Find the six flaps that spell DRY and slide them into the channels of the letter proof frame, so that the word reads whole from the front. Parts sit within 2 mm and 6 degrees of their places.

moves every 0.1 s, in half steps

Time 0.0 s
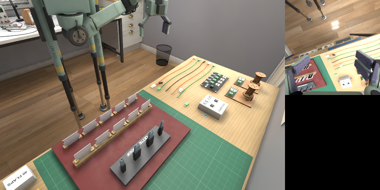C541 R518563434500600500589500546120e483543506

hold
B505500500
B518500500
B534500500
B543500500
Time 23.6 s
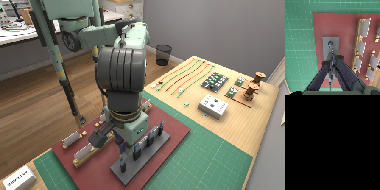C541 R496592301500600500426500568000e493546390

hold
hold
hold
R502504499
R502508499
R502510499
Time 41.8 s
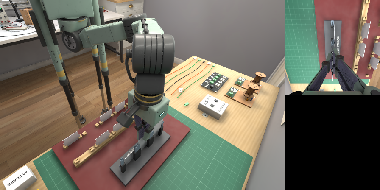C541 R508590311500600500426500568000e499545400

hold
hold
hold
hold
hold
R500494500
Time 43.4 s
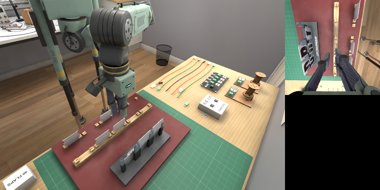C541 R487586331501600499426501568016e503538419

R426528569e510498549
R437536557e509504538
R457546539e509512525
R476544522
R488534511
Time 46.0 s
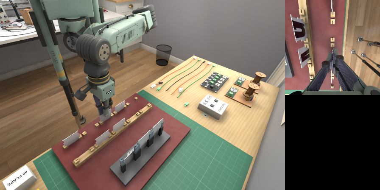C541 R472604344500600500426500567000e507543428

R500474500
R500452500e492476502
R502434499e488470499
R505428488e486470491
R512436475e485474481
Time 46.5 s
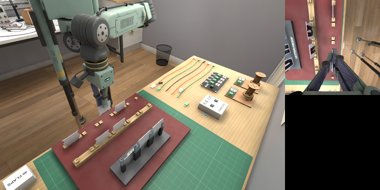C541 R472590343500600499426500567000e505537428

R523450458e485482465
R530466443e485492451
R539478425e485500438
R543488415e482504428
R546490412e477508424
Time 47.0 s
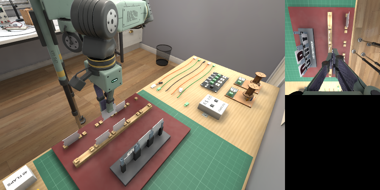C541 R481581326499600501426499567000e500536413

R547490411e472510422
R547492414e467510422
R546496421e464512424
R542506434e468516436
R533514452e477516453
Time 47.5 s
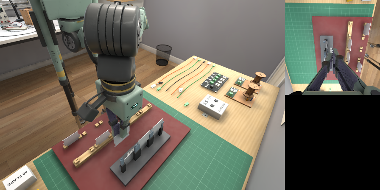C541 R494579304499600501426499567000e491539392

R526514468e486512469
R516512483
R508508493
hold
hold
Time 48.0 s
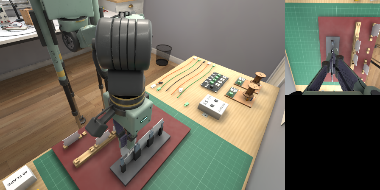C541 R498581300500600500426500567000e489541387

hold
R500502500
R499506498
R499510498
R499510498
R500510500
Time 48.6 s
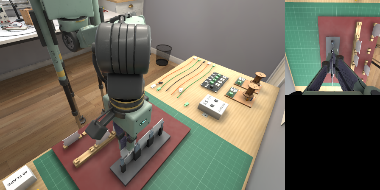C541 R497583300500600500426500567000e490542387

R500510500
R500512500
R500512500
R500512500
R500512500
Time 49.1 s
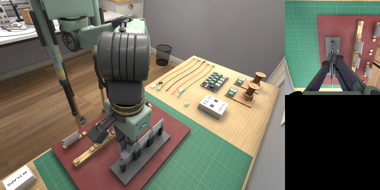C541 R498586300500600500426500567000e491544388

R500512500
R500510500
R500510500
R500510500
R500510500
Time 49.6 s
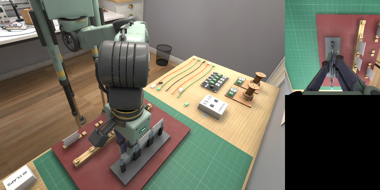C541 R497589300500600500426500567000e492545388

R500506500
hold
hold
R500500500500500500510
hold
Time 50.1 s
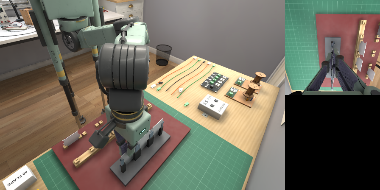C541 R498590300500600500426500567005e492545388

hold
hold
hold
R500488500
R500472500500500500540
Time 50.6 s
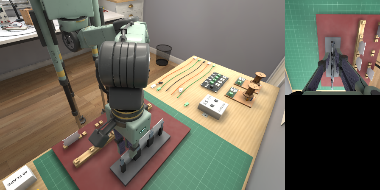C541 R498588300500600500426500567016e492545388

R496448502500500500540e484472495
R491430509500500500540e481462499
R474430523500500500540e492462515
R459440538500500500540
R446452552500500500540
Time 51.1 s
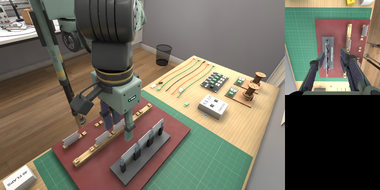C541 R491572306500600499426501567051e490536392

R437460561503500501540
R441470555503500501540e510472544
R451478544501500502540e507474537
R467486531501500502540
R481492519501500502537
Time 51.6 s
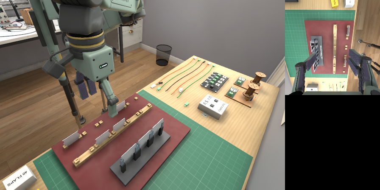C541 R478565318501600499426501567096e492529403

R490496507
hold
hold
hold
hold
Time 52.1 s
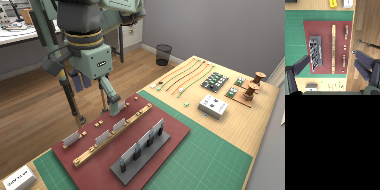C541 R477564318500600500426500567120e493529404

hold
hold
hold
hold
hold
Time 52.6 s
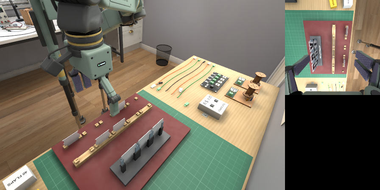C541 R477565318500600500426500567120e493529404

hold
hold
hold
hold
hold
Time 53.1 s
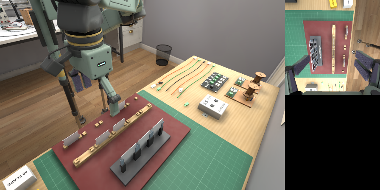C541 R477565318500600500426500567120e493529404

done
